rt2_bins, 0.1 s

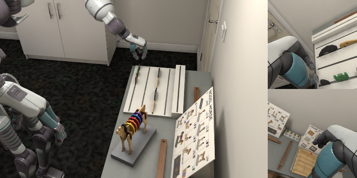R 600 -479 533, 1 0 -100, 100 0 1, 119, tips 21 -14 152, 30 130 154, 6 130 155. L 585 561 96, 10 3 -99, -93 -36 -11, 5, tips 21 -40 153, 24 -76 155, 8 -55 93. Base. Camera 1032 -919 1152, -24 72 -65, 95 30 -2

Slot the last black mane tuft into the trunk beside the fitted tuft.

0 128 128 128 128 128 128 0 128 128 128 128 128 128 128 128 128 127 128 121 128 128 128 244 128 128 128 128 128 128 128 128 128 128 128 128
